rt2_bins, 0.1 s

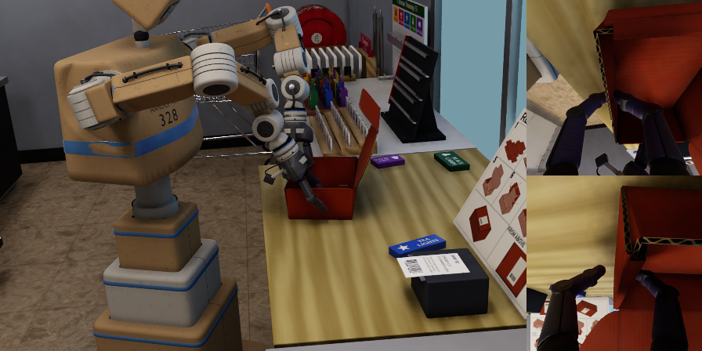R 493 -86 41, 51 5 -86, -10 100 0, 33, tips 0 -21 145, 0 29 145. L 391 53 53, 3 -35 -94, 100 7 0, 0, tips 0 4 144, 0 -8 146. Base. Camera 807 -1560 669, -28 90 -34, 96 27 -7

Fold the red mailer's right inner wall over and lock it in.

0 128 129 127 128 128 128 215 128 131 128 128 126 127 128 128 128 128 128 128 255 128 128 128 128 128 128 128 128 128
